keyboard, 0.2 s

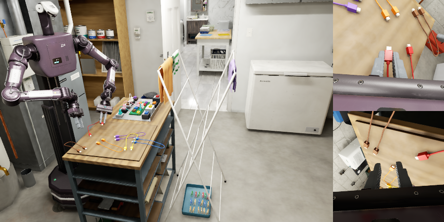R -594 743 1370, 33 77 -54, 17 52 84, 29. L -481 776 1486, -6 66 -75, -91 -34 -24, 15. Base. Camera 848, -2 43 90, 100 4 0

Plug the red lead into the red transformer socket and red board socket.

R> d3 f3 w13 i2 e9 l6 L> d3 w6 k1 e1 j2 x15
